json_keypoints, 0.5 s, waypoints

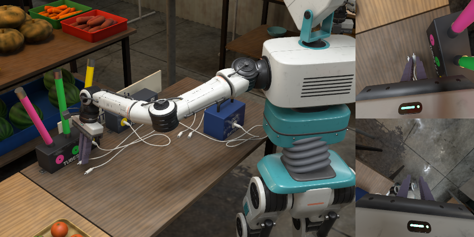R 450 -281 232, 0 0 -100, -35 -94 0, 30. L 115 800 53, -7 21 -98, 84 54 5, 10. Base. Camera -1239 670 1068, 83 -14 -54, -16 -99 0
{"right": {"points": [450.7, -281.0, 351.7, 459.1, -257.4, 231.7, 441.8, -304.0, 231.6]}, "left": {"points": [123.8, 774.8, 169.6, 127.8, 807.8, 53.3, 102.2, 791.4, 51.8]}, "base": [0.0, 0.0, 0.000]}

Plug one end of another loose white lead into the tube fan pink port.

{"right": {"points": [450.7, -282.0, 351.8, 458.8, -258.2, 231.9, 442.0, -304.9, 231.7]}, "left": {"points": [89.1, 769.0, 190.2, 90.5, 795.4, 72.7, 70.5, 798.8, 75.0]}}
